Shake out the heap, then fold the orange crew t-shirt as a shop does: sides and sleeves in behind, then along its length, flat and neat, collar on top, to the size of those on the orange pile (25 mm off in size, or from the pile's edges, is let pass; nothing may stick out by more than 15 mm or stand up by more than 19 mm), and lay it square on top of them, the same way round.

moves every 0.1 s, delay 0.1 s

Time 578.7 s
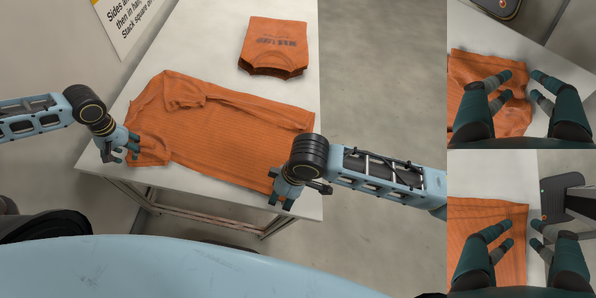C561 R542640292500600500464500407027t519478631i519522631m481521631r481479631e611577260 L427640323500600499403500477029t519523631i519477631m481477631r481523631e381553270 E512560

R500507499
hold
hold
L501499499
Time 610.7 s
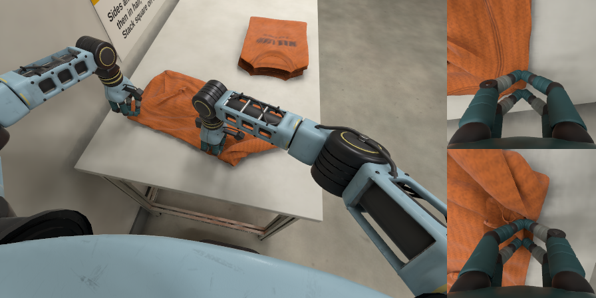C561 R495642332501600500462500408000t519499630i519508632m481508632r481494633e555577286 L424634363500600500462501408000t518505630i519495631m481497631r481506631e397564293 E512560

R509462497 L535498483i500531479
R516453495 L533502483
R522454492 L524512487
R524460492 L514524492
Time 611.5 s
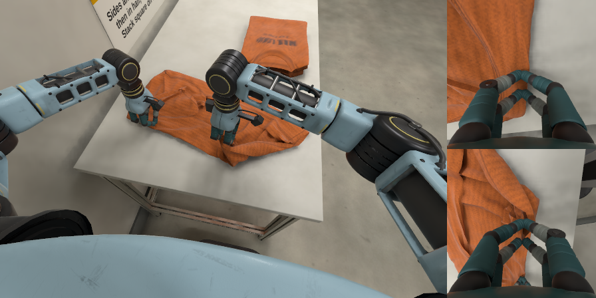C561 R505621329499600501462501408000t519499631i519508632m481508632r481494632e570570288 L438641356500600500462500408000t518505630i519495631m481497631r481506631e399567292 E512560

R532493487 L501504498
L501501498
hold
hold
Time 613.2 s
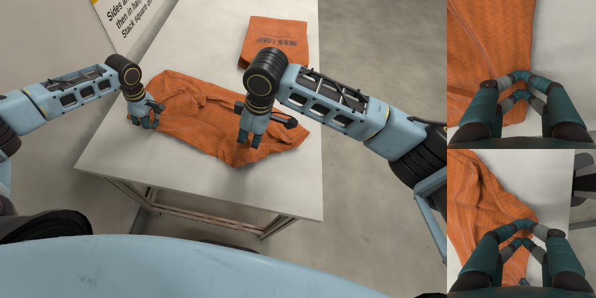C561 R523616322500600501462500408000t519499631i519508632m481508632r481494632e588570282 L438643356501600500462500408000t518505630i519495631m481497631r481506631e399568292 E512560

R550496480 L524470489e501490505
R550497480 L532483485
R550497481 L537493484
R550497481 L538499483i500531479
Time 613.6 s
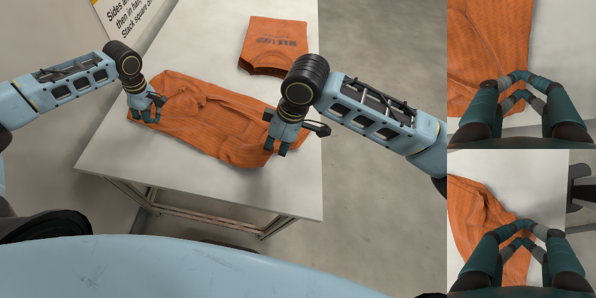C561 R539615317499600501462501408000t519499631i519508632m481508632r481494632e602570274 L444633354500600500462501408000t518505630i519495631m481497631r481506631e398565293 E512560

R549496481 L536502484
R549497480 L525513488
R546497481 L514524493
R533497486 L505530497
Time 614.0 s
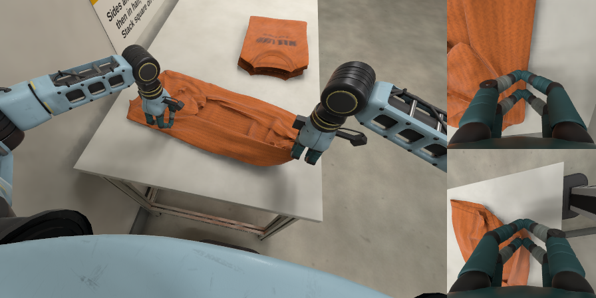C561 R555614311499600501462501408000t519499631i519508632m481508632r481494632e614568262 L455634349500600500462500408000t518505630i519495631m481497631r481506631e401567295 E512560

R518498492 L501528498
L499520499
L499511499i500532478
hold
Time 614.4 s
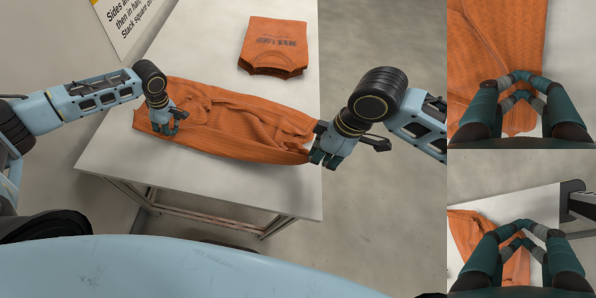C561 R563614308500600501462500408000t519499631i519508632m481508632r481494632e619566255 L456643348500600500462500408000t518505630i519495631m481497631r481506631e403570296 E512560

L500499499
L500485499
L501469499
L511464494
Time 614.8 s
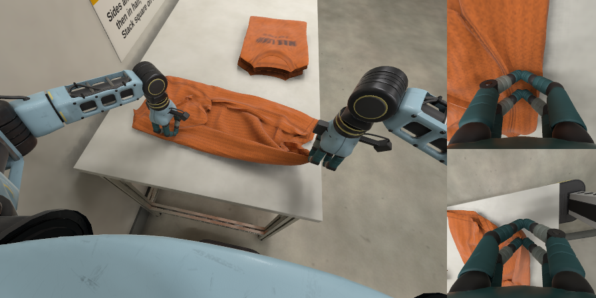C561 R563614308500600500462500408000t519499631i519508632m481508632r481494632e619566255 L456643349500600500462500408000t518505630i519495631m481497631r481506631e403570296 E512560

L523470488
L532483484
L536492483
L537499483i500531479e518504512
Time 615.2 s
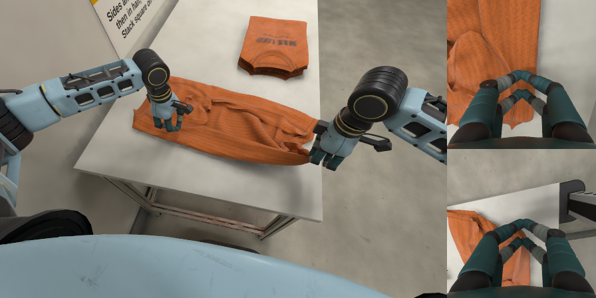C561 R563614307500600500462500408000t519499631i519508632m481508632r481494632e619566255 L462633346500600500462500408000t518505630i519495631m481497631r481506631e403568297 E512560

L535503483
L525514488
L513524493
L504530497
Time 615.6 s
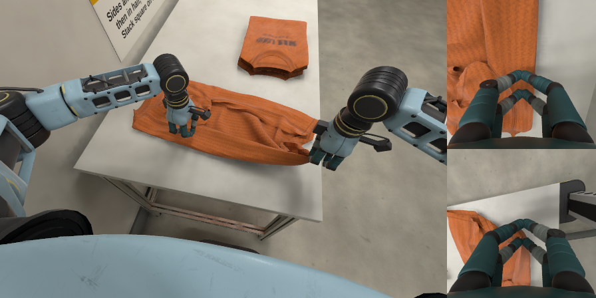C561 R563614307500600500462500408000t519499631i519508632m481508632r481494632e619566255 L473634341500600500462500408000t518505630i519495631m481497631r481506631e409570300 E512560

L500528498
L500519499
L500511499i500532478
hold
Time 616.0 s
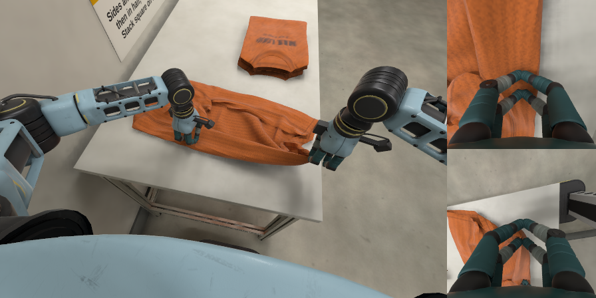C561 R563614307500600500462500408000t519499631i519508632m481508632r481494632e619566255 L474643340500600500462500408000t518505630i519495631m481497631r481506631e411574299 E512560

L499499499
L499485499
L498467500
L492452505
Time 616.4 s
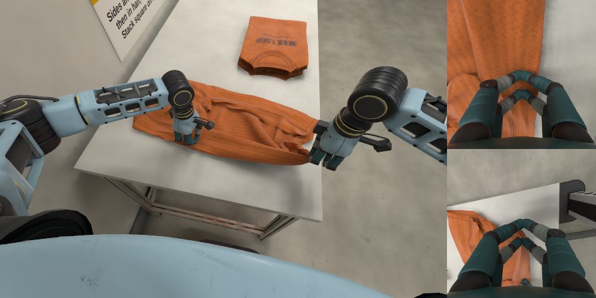C561 R563614308500600500462500408000t519499631i519508632m481508632r481494632e619566255 L474643340500600500462500408000t518505630i519495631m481497631r481506631e411574300 E512560

L485446510
L478450515
L476456518
L475461519i500531479
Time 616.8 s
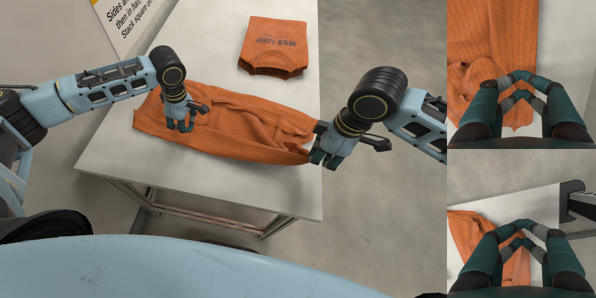C561 R563614307500600500462500408000t519499631i519508632m481508632r481494632e619566255 L470627343501600500462501408000t518505630i519495631m481497631r481506631e407568300 E512560

L476465518
L483475512
L491486506
hold
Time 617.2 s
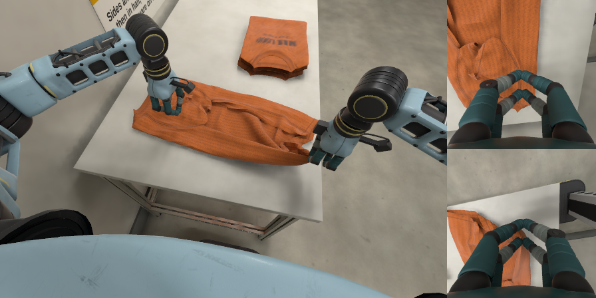C561 R563614307500600500462500408000t519499631i519508632m481508632r481494632e619566255 L463615349501600500462500408000t518505630i519495631m481497631r481506631e404563299 E512560

hold
hold
hold
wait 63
R498501495500501500500
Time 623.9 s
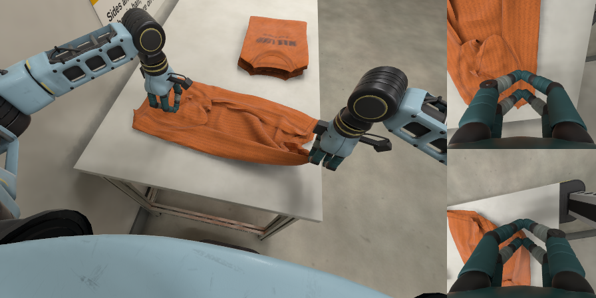C561 R563614307500600500462500408000t519499631i519508632m481508632r481494632e619566255 L462614350500600500462500408000t518505630i519495631m481497631r481506631e404563299 E512560

R495502490500502500500
R492505484500503500500
R489507480500503500500
R487509477500504500500
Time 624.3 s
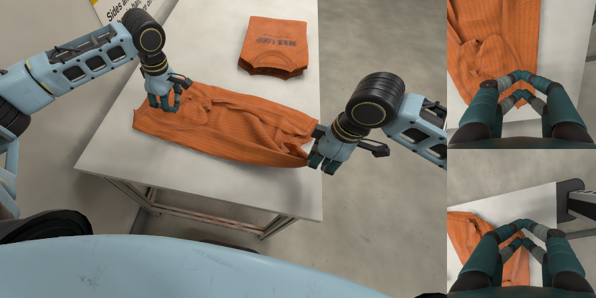C561 R562615304500600500460500408000t519499631i519508632m481508632r481494632e619566254 L462614350500600500462500408000t518505630i519495631m481497631r481506631e404563299 E512560

R486511477500504500500e501503497
R486512478500504500500 Le501496502
R487513479500504500500
R487514479500504500500
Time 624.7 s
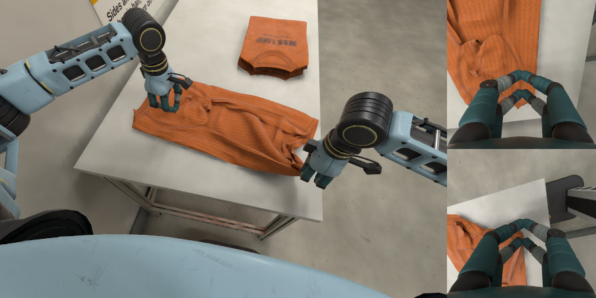C561 R557619297500600501455501410000t519499631i519508632m481508632r481494632e620567253 L462614350500600500462500408000t518505630i519495631m481497631r481506631e404563299 E512560

R486516480500504500500
R486517481500504501500
R486518482500504501500
R486519483500504501500
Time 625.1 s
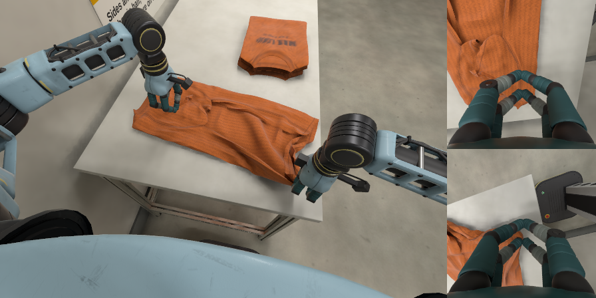C561 R553624291500600501451501413000t519499631i519508632m481508632r481494632e619570253 L462614350500600500462500408000t518505630i519495631m481497631r481506631e404562299 E512560

R486519483500504500500
R486520484499504500500
R487519485500504500500
R489517487500504500500
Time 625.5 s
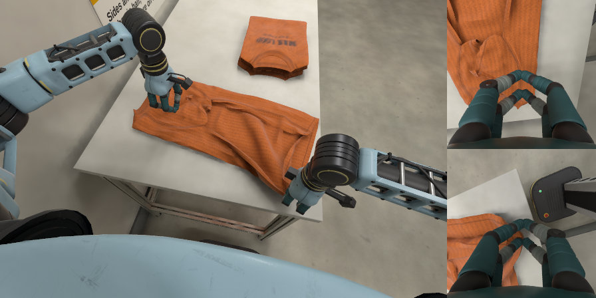C561 R548631286500600500447500415000t519499631i519508632m481508632r481494632e617574253 L462614350500600500462500408000t518505630i519495631m481497631r481506631e404562299 E512560

R491513490
R494508493500502500500
hold
hold
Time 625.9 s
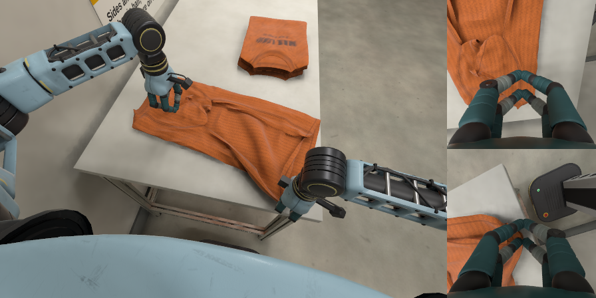C561 R545635283500600500445500417000t519499631i519508632m481508632r481494632e616578253 L462614350500600500462500408000t518505630i519495631m481497631r481506631e404562299 E512560

hold
hold
R501500499
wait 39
R502495501500499500500
R505490504500498500500
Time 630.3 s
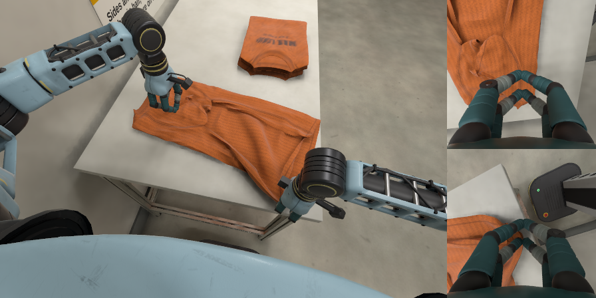C561 R545635283500600500444500417000t519499631i519508632m481508632r481494632e616578253 L462614350500600500462500408000t518505630i519495631m481497631r481506631e404562299 E512560

R510484508500496500500
R513480511500495500500
R515481514500495500500
R517483517500495500500
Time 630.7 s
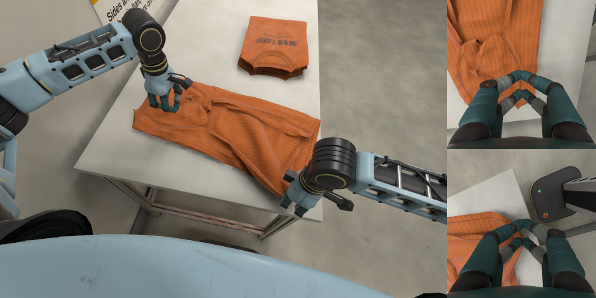C561 R549630286500600500448500415000t519499631i519508632m481508632r481494632e617575252 L462614350500600500462500408000t518505630i519495631m481497631r481506631e404562299 E512560

R517487520500495500500
R518489522500495500500
R518491523500495500500
R518493525500495500500
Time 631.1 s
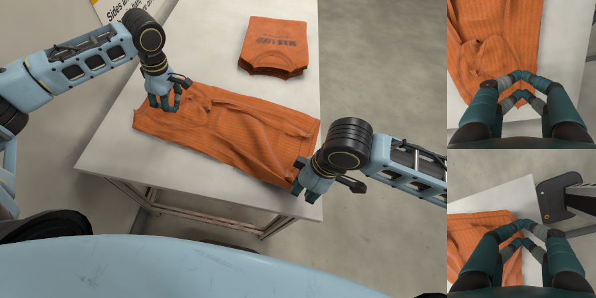C561 R554626293500600500453500412000t519499631i519508632m481508632r481494632e619571252 L462614350500600500462500408000t518505630i519495631m481497631r481506631e404562299 E512560

R518495525500495500500
R518497525500495500500
R518500525501496500500
R517505525501497500500
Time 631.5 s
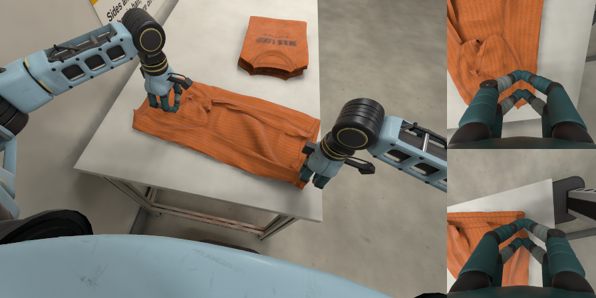C561 R560624301500600499458499409000t519499631i519508632m481508632r481494632e619569253 L462614350500600500462500408000t518505630i519495631m481497631r481506631e404562299 E512560

R516510524501497500500
R516514523500497500500
R515516521501497499500
R513518519501497499500
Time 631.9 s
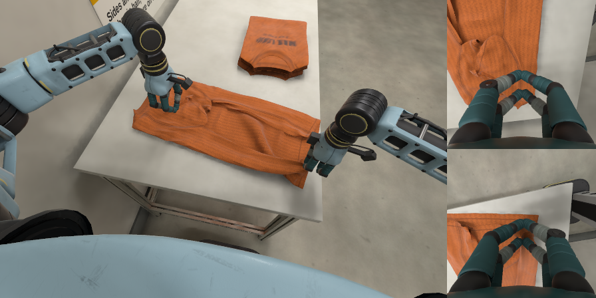C561 R566628310499600499462499408000t519499631i519508632m481508632r481494632e619569254 L462614350500600500462500408000t518505630i519495631m481497631r481506631e404562299 E512560

R511521517501497499500
R509523515501497500500
R507522511501497500500
R505518507501497500500
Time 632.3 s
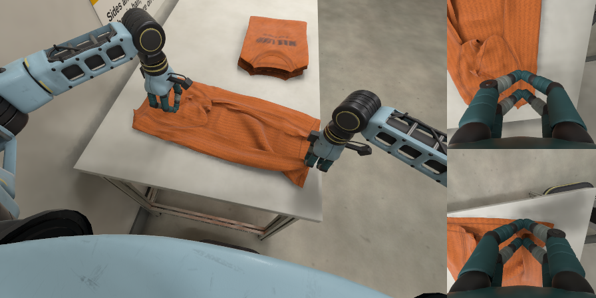C561 R569635316500600499465499406000t519499631i519508632m481508632r481494632e617571256 L462614350500600500462500408000t518505630i519495631m481497631r481506631e404562299 E512560

R503511503
hold
hold
R500500499
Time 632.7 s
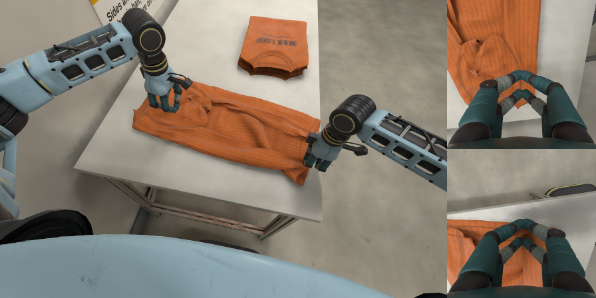C561 R570639317500600500467500406000t519499631i519508632m481508632r481494632e616573257 L462614350500600500462500408000t518505630i519495631m481497631r481506631e404562299 E512560

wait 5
R499499499
hold
hold
hold
R500500500
hold
hold
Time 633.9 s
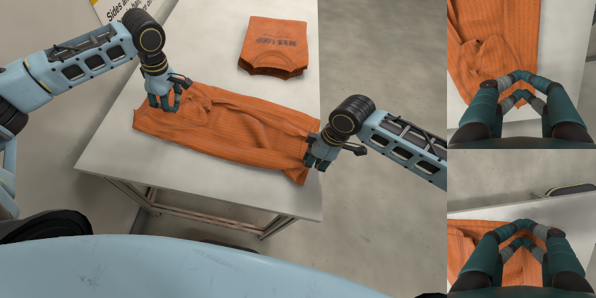C561 R570639317500600500467500406000t519499631i519508632m481508632r481494632e616573257 L462614350500600500462500408000t518505630i519495631m481497631r481506631e404562299 E512560

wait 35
R500501499
R500503499t500515491i500473483m500472483r500527482
R500504499t500500497i500490493m500490493r500508493
R500504499t500486500i500506498m500506498r500491498
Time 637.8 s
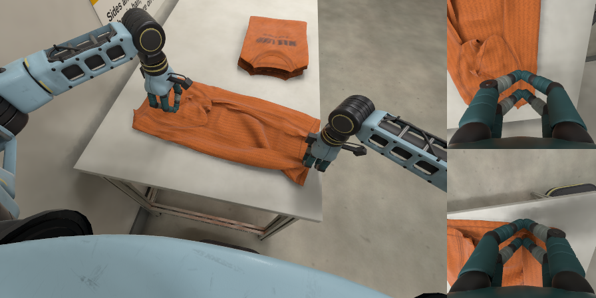C561 R570640317500600500467500406000t519498631i519508632m481508632r481494632e616573257 L462614350500600500462500408000t518505630i519495631m481497631r481506631e404562299 E512560

Rt500485501i500510500m500510499r500488499
Rt500488501m500512500r500487500
R501499501i500507501m500507501r500492501
R501498502r500497500
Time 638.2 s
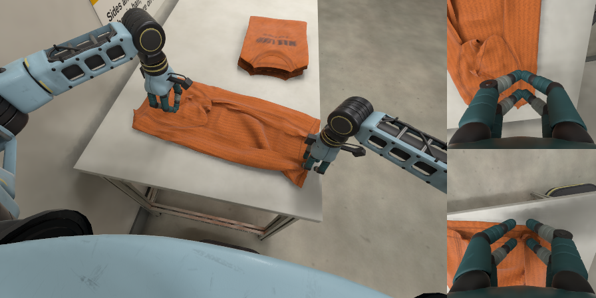C561 R570640317500600500467500406016t519483631i519516631m481517631r481483631e615573257 L462614350500600500462500408000t518505630i519495631m481497631r481506631e404562299 E512560

R502494504
R502489504
R502481503
R501475500m500499500
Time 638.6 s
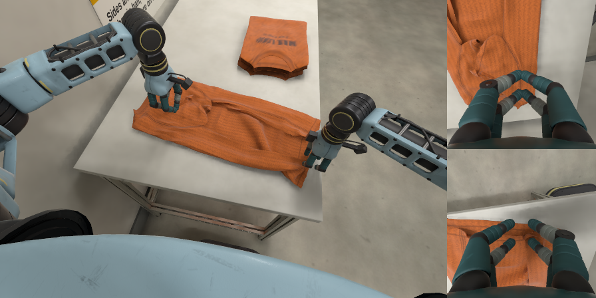C561 R570638319500600500467500406019t519482631i519518631m481519631r481482631e615573257 L462614350500600500462500408000t518505630i519495631m481497631r481506631e404562299 E512560

R499469496
R497466491
R494470485
R493478481
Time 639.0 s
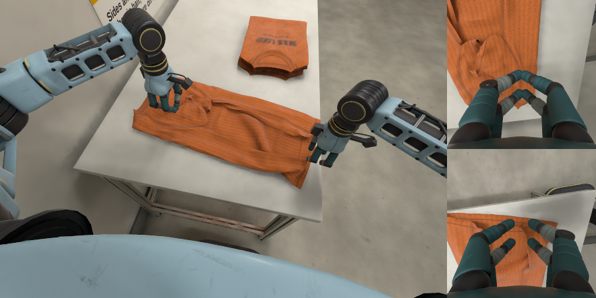C561 R570628318500600501467500406020t519482631i519518631m481518631r481482631e617570257 L462614350500600500462500408000t518505630i519495631m481497631r481506631e404562299 E512560

R494487484
hold
hold
hold
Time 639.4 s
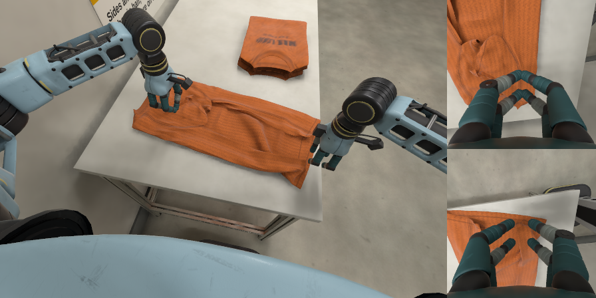C561 R568624313500600501467500406020t519482631i519518631m481518631r481482631e619568255 L462614350500600500462500408000t518505630i519495631m481497631r481506631e404562299 E512560

hold
R498501497t500505500i500495500m500495500r500505500
R497502494
R496504490t500505500i500495500m500495500
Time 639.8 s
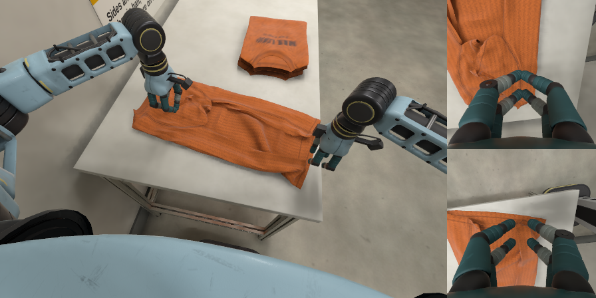C561 R568624313500600500467500406015t519484631i519516631m481516631r481483631e619568255 L462614350500600500462500408000t518505630i519495631m481497631r481506631e404562299 E512560

R495505488t500505500i500495500m500495500r500505500
R495507486t500505500i500495500m500495500r500505500
R494507485t500505500i500495500m500495500e502499497
R494507485t500505500i500495500m500494500r500505500
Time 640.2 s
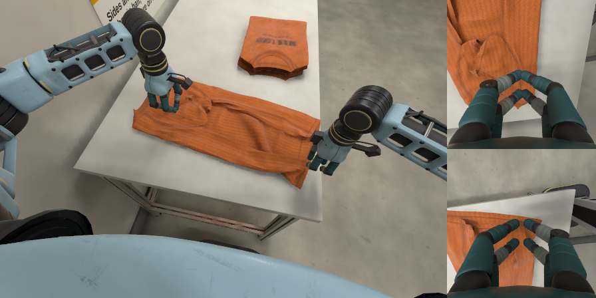C561 R567626309500600500467500406003t519491631i519510631m481510631r481489631e619569254 L462614350500600500462500408000t518505630i519495631m481497631r481506631e404562299 E512560

R494506486t500505500i500495500m500495500r500505500
R495506488499501500500i500496500r500505500
R496505490t500503499i500495498m500496498r500503499
Rt500510496i500485493m500485493r500514494
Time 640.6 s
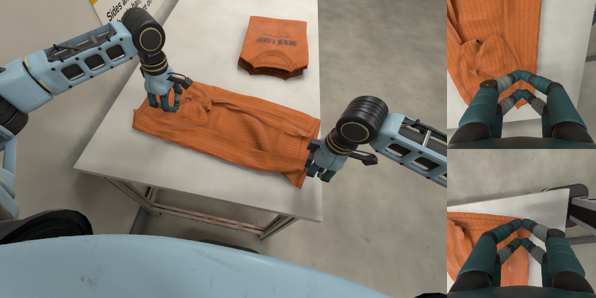C561 R565628305500600500466500406000t519494632i519508632m481506632r481493632e620568252 L462614350500600500462500408000t518505630i519495631m481497631r481506631e404562299 E512560

Rt500516491i500476486m500476486r500522487
Rt500521487i500468479m500469479r500530480
Rt500519488i500470480m500472481r500528481
Rt500520488i500469479m500470479r500529480
Rt500519488
R499501498
R498504495
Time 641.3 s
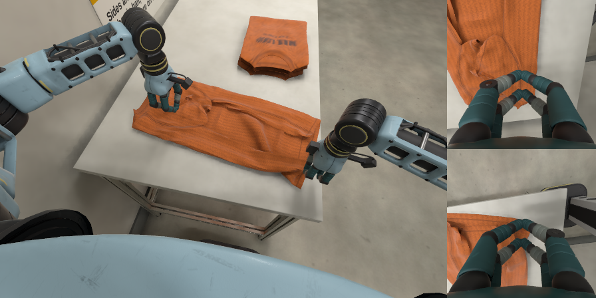C561 R564629304500600499466499406000t519497630i519506631m481504631r481494631e620569252 L462614350500600500462500408000t518505630i519495631m481497631r481506631e404562299 E512560

R497509492
R496514490501499500500
R496518490
R497520491
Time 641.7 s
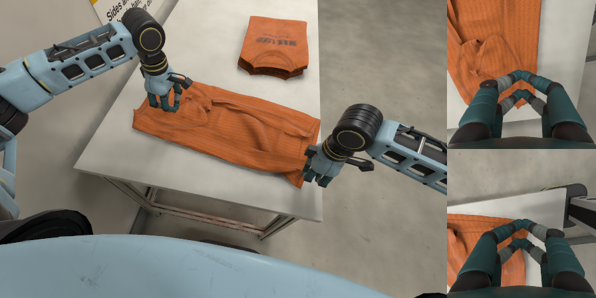C561 R564631302500600500466500406000t519497630i519506631m481504631r481494631e620569251 L462614350500600500462500408000t518505630i519495631m481497631r481506631e404562299 E512560

R498521493
R499521496
R499520498
R500516498
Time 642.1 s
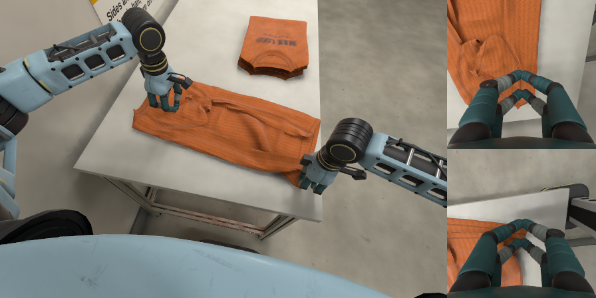C561 R563638300500600500467500406000t519497630i519506631m481504631r481494631e619572250 L462614350500600500462500408000t518505630i519495631m481497631r481506631e404562299 E512560

R500512499
hold
hold
hold
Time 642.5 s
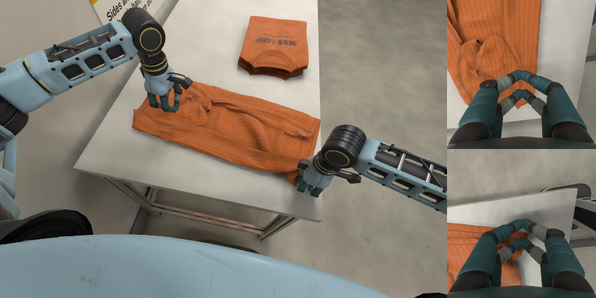C561 R563643300500600500467500406000t519497630i519506631m481504631r481494631e619574250 L462614350500600500462500408000t518505630i519495631m481497631r481506631e404562299 E512560

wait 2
R500500499
R500501499
hold
R500501499
R502501499
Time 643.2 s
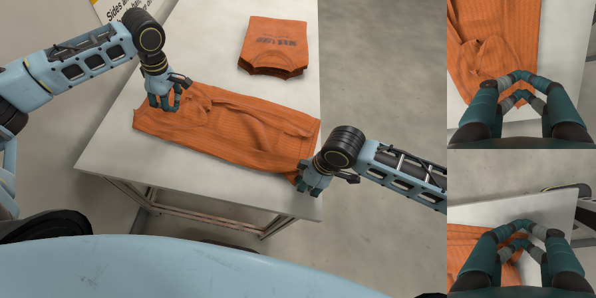C561 R563643300500600500467500406000t519497630i519506631m481504631r481494631e619574250 L462614350500600500462500408000t518505630i519495631m481497631r481506631e404562299 E512560

R504501498
R506502498
R508502498
R511501498
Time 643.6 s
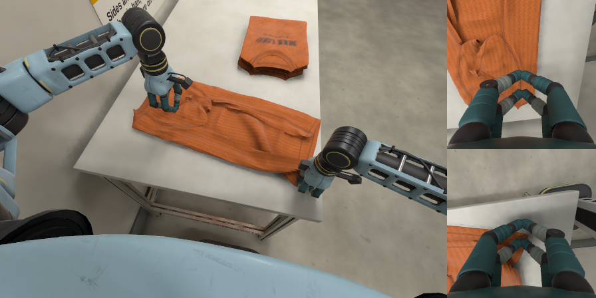C561 R564644300500600500467500406000t519497630i519506631m481504631r481494631e619573249 L462614350500600500462500408000t518505630i519495631m481497631r481506631e404562299 E512560

R513501498 L500499499
R513501497
R513501497
R513501497
